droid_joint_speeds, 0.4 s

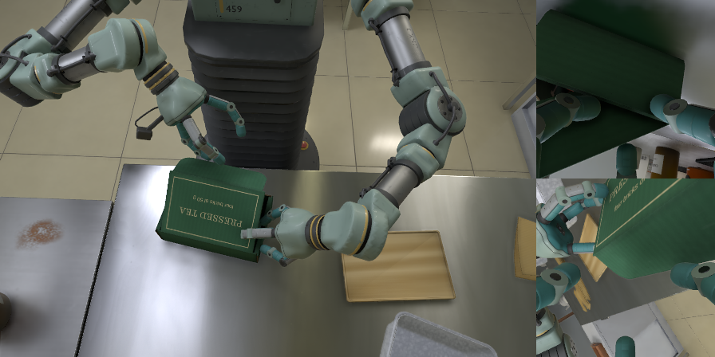R joints 65 43 -56 142 -144 88 52, 424 -45 184, 43 63 -65, -82 -3 -57, 80, tips 0 -48 147, 41 24 147, -42 24 147. L joints 73 26 -71 69 -97 93 48, 563 38 81, -18 -65 -74, 73 41 -54, 46, tips 0 31 147, 26 -16 146, -27 -15 147. Torso joints 357. Base. Camera 791 48 789, -45 0 -89, -4 100 2

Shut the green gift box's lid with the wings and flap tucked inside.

[0.10, -0.40, -0.27, -0.20, -0.32, 0.09, 0.17, 0.43, 0.000, 0.000, 0.000, 0.000, 0.000, 0.000, 0.000, 0.000, 0.000, 0.00, 0.00, 0.00, 0.01, 0.00, 0.00, 0.01, 0.78, 0.000, 0.000, 0.000, 0.000, 0.000, 0.000, 0.004, -0.005, -0.003, 0.001, 0.000, 0.000, 0.000]
